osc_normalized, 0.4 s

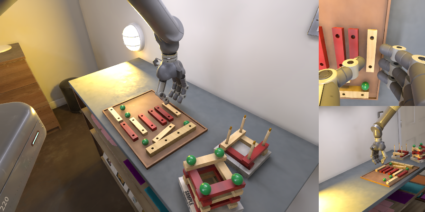R 521 448 79, 0 0 -100, 91 42 0, 25, tips 0 -26 176, 30 23 178, 0 23 179, -30 23 178. Base. Camera 366 -195 531, 12 79 -60, 98 -20 -6

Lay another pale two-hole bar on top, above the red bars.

[0.005, -0.001, -0.121, 0.000, 0.000, 0.000, 0.72, 0.000, 0.015, 0.000, 0.000, 0.000, 0.000, 0.000, -0.013, -0.006, 0.000, -0.013, 0.000, 0.000, 0.000, 0.000]
